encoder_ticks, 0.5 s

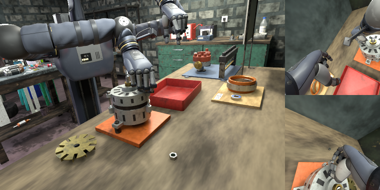R joints 97 19 -91 96 60 -89 89, 582 -23 141, 0 1 -100, 98 -21 0, 5, tips 17 33 106, 18 62 108, 7 44 73, -10 40 65, -22 40 58. L joints 98 50 -65 113 79 -91 46, 511 179 274, 0 0 -100, -97 25 0, 45, tips 15 -6 125, 15 -87 125, 6 -44 74, -10 -40 66, -21 -39 60. Torso joints 609. Camera 1002 -344 345, -75 55 -37, 62 78 -9
3154,2266,1014,3137,2731,1030,3056,5,17,33,106,18,62,108,7,44,73,-10,40,65,-22,40,58,3160,2621,1306,3329,2951,1008,2570,45,15,-6,125,15,-87,125,6,-44,74,-10,-40,66,-21,-39,60,609

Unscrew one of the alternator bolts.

3249,2047,855,2843,3001,816,3566,1,17,36,107,18,58,108,7,44,74,-10,40,66,-21,39,60,3161,2620,1306,3329,2951,1007,2571,45,15,-6,125,15,-88,125,6,-44,74,-10,-41,66,-21,-39,60,609
